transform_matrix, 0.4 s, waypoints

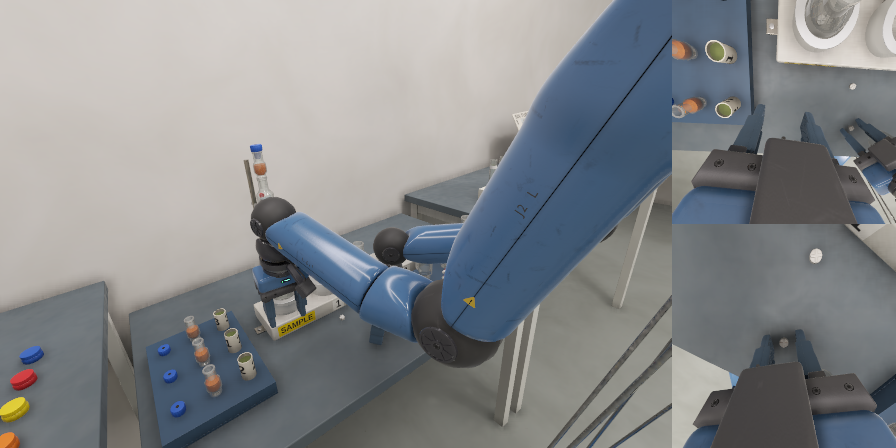R 480 122 16, 14 11 -98, 64 -77 0, 33. L 555 298 122, 17 -3 -98, -17 -98 0, 53. Camera 41 509 533, 76 -53 -39, -60 -80 -9
right matrix: 0.754 0.643 0.137 0.480 0.633 -0.766 0.111 0.122 0.176 0.003 -0.984 0.016; gripper: 0.033
left matrix: 0.970 -0.175 0.171 0.555 -0.172 -0.985 -0.030 0.298 0.173 0.000 -0.985 0.122; gripper: 0.053

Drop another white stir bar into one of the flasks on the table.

right matrix: 0.754 0.643 0.138 0.480 0.633 -0.766 0.111 0.122 0.177 0.003 -0.984 0.015; gripper: 0.009
left matrix: 0.974 -0.162 0.161 0.555 -0.161 -0.987 -0.023 0.298 0.162 -0.003 -0.987 0.121
